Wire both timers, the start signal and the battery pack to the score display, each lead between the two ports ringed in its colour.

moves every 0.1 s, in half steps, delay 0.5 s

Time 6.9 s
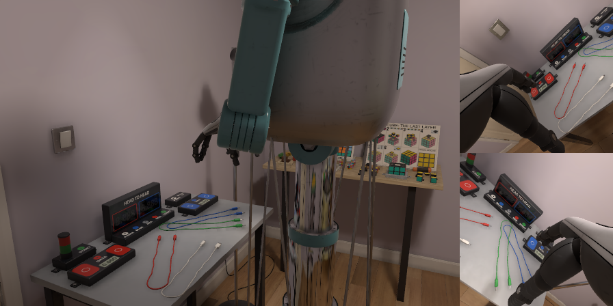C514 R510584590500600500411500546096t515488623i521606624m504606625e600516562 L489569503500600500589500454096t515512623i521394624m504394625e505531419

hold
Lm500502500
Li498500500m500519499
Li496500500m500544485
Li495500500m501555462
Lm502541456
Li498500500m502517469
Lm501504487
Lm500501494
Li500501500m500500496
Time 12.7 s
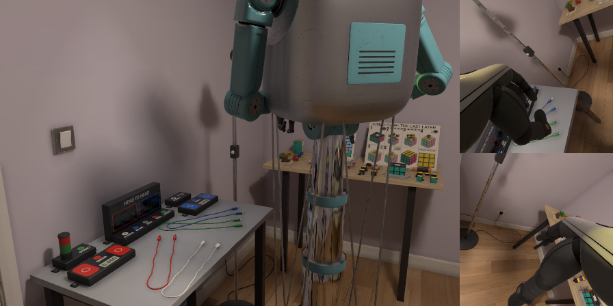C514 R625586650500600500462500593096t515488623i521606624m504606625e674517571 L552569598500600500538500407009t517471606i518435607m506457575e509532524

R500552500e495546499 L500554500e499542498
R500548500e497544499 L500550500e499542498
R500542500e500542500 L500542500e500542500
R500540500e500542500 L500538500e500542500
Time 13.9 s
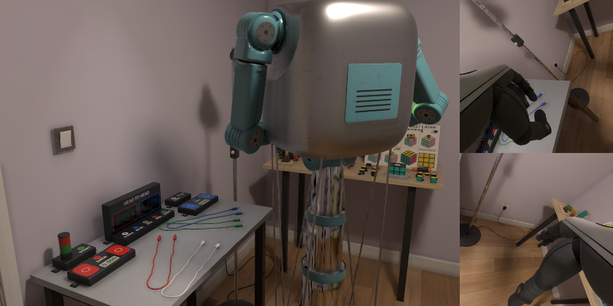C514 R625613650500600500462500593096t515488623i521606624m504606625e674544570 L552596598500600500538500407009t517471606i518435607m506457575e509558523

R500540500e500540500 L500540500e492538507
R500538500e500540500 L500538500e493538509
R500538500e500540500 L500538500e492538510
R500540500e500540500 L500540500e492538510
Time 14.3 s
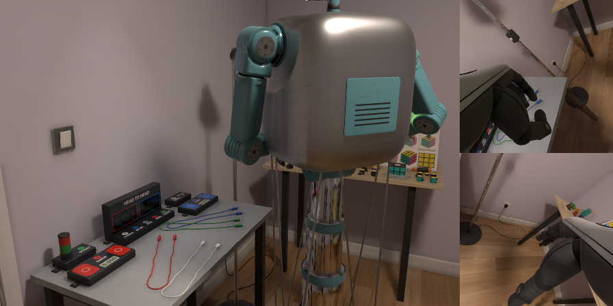C514 R625622650500600500462500593096t515488623i521606624m504606625e674553570 L552605598500600500538500407009t517471606i518435607m506457575e508567525

R500540500e500540500 L500540500e493540509
R500542500e500542500 L500542500e496540505
R500540500e500540500 L500542500e498542504
R500542500e500540500 L499544498497500499500e499542503
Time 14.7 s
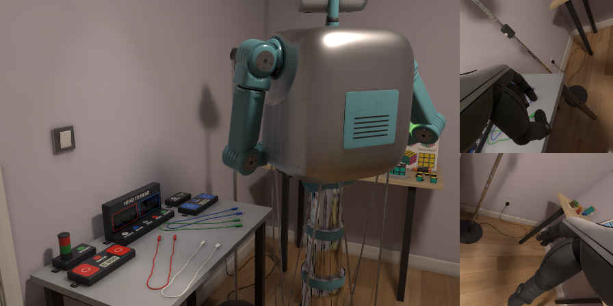C514 R625630650500600500462500593096t515488623i521606624m504606625e674562570 L552614597500600500538500407009t517471606i518435607m506457575e507575526

R500544500e500542500 L499546498e498542501
R499544498e500542500 L500548500e498542501
R499542498e500542500 L502546499e500542500
R500540500e500540500 L502544499499500498500e500542500
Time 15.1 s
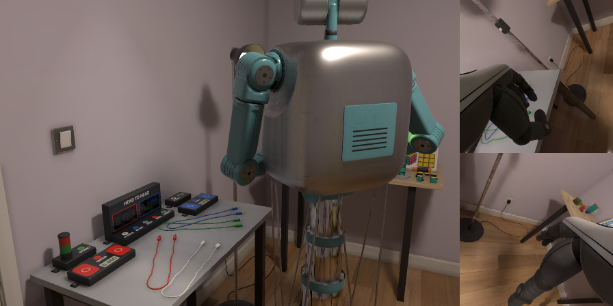C514 R625639650500600500462500593096t515488623i521606624m504606625e674571570 L552623597500600500538500407009t517471606i518435607m506457575e505584528

R500538500e500540500 L502542499497500499500e501542502
R500540500e500540500 L499544498497500499500e499542503
R500540500e500540500 L500546500e498542501
R500538500e501540502 L500544500499500498500e498542501
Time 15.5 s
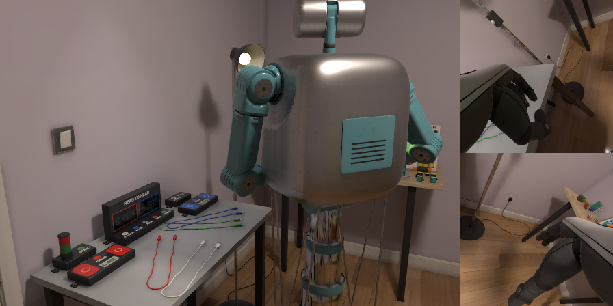C514 R625649649500600500462500593096t515488623i521606624m504606625e674580570 L552633597500600499538499407009t517471606i518435607m506457575e505593528

R500540500e501540502 L501544497497500499500e501542502
R501542502e498540501 L501548497497500499500e500542500
R501540502e500540500 L502546499e501542502
R500532500e503538501 L500538500497500499500e499542503
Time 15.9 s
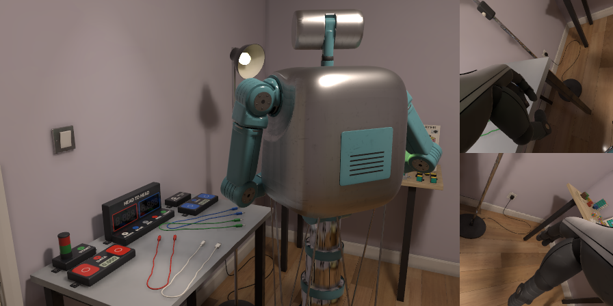C514 R625657649500600500462500593096t515488623i521606624m504606625e674588570 L553643597501600497538497407009t517471606i518435607m506457575e505602528

R500524500e504534500 L499528498e499540505
R500518500e503524501 L500520500e499528503
R500512500e500512500 L502514499e500514500
hold
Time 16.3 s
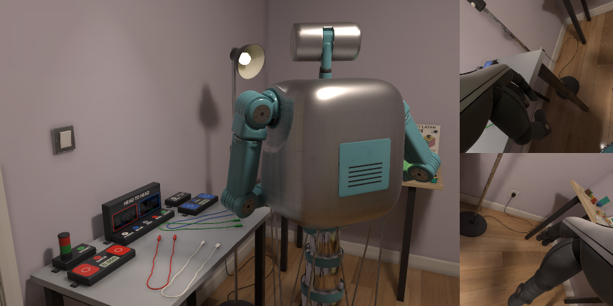C514 R625666650500600500462500593096t515488623i521606624m504606625e674597570 L553653596502600496538495407009t517471606i518435607m506457575e505611528

hold
hold
hold
hold
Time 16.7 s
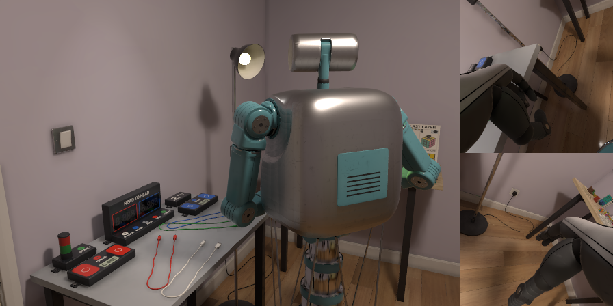C514 R625670650500600500462500593096t515488623i521606624m504606625e674602570 L553657596502600495538494408009t517471606i518435607m506457575e505618529

L500502500498500497500
R500500500 L503502501498500492500e504502491
L508504502496498486500e510504482
L513504502497496479500e515504475
L512504504496496474500e517504466
L509504507497494467500e520504460
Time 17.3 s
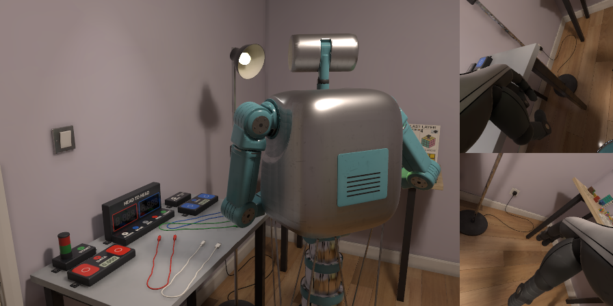C514 R625670650500600500462500593096t515488623i521606624m504606625e674602570 L553658596503600495538494408009t517471606i518435607m506457575e505618529

L504504507499490463500e522504452
L492504507502486461500e525502445
L479504508505482462500e528498439
L462506507508478463500e531494435
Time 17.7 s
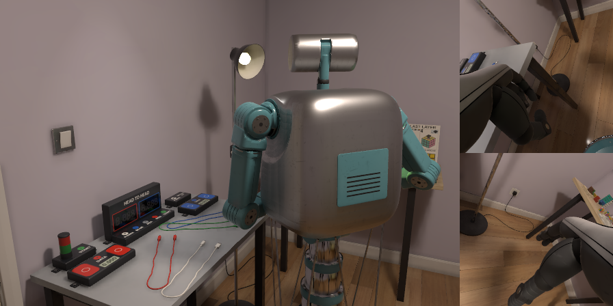C514 R625670650500600500462500593096t515488623i521606624m504606625e674602570 L555658596515599492538487408009t517471606i518435607m506457575e508618524

L443508502512472465500e530490430
L421510494515466470500e530486426
L401512483517462478500e532480425
L384514470517458485500e533474427
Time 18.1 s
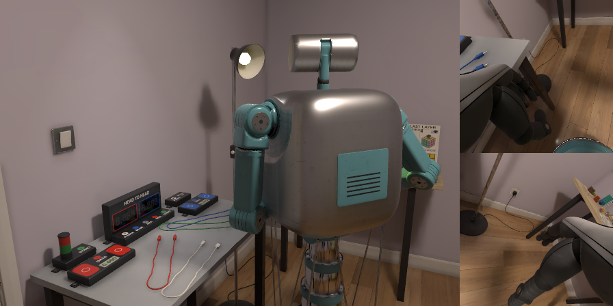C514 R625670650500600500462500593096t515488623i521606624m504606625e674602570 L556659598542590494540476412009t517471606i518435607m506457575e513619512

L370514455517456494500e532470429
L362514438515456502500e531468432
L361510425512456509500e529466436
L367502414510460513500e527464444
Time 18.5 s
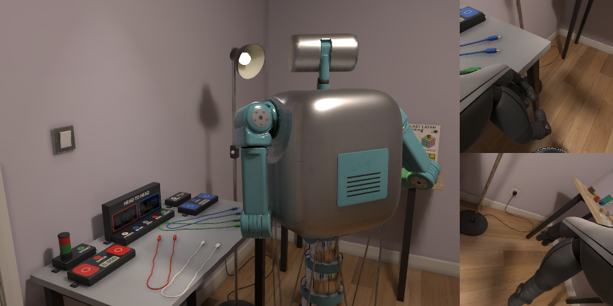C514 R625670650500600500462500593096t515488623i521606624m504606625e674602570 L543660599562577514552472420009t517471606i518435607m506457575e520616497

L376496411508464516500e526462450
L389492413504468519500e522466459
L408488420502472520500e520470467
L427486432501478518500e517476474
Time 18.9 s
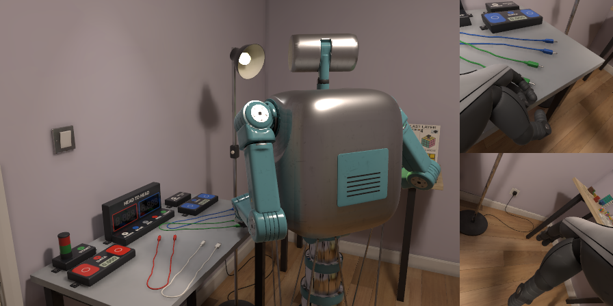C514 R625670650500600500462500593096t515488623i521606624m504606625e674602570 L514662589556572542575479437009t517471606i518435607m506457575e526609482

L446488449501486513500e513482483
L467492468500490507500e508490490
L486496485e505496497
L496500498501498502500e504500500
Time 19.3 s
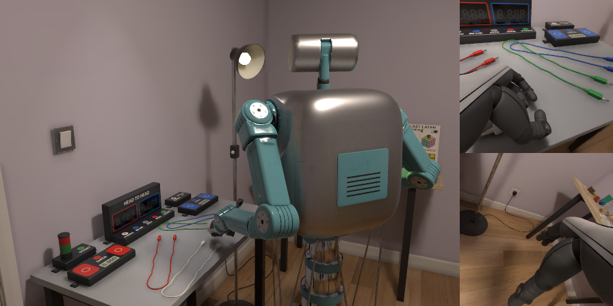C514 R625670650500600500462500593096t515488623i521606624m504606625e674602570 L487661570534574558590492458009t517471606i518435607m506457575e530601472

L500500500e503500501
Le501500502
hold
hold
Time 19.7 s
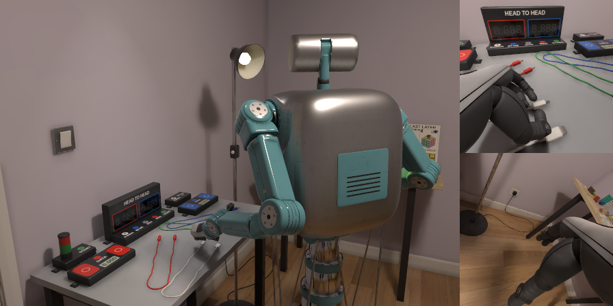C514 R625670650500600500462500593096t515488623i521606624m504606625e674602570 L476659560522576561594499467009t517471606i518435607m506457575e531598469

L498504504
L486514515
L474524527498500501500
L475530524
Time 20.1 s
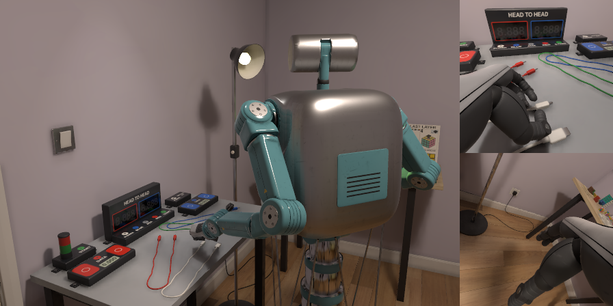C514 R625670650500600500462500593096t515488623i521606624m504606625e674602570 L476659560521576561595500468009t517471606i518435607m506457575e532598469

L483534518
L491532508
L497528502
L500518500
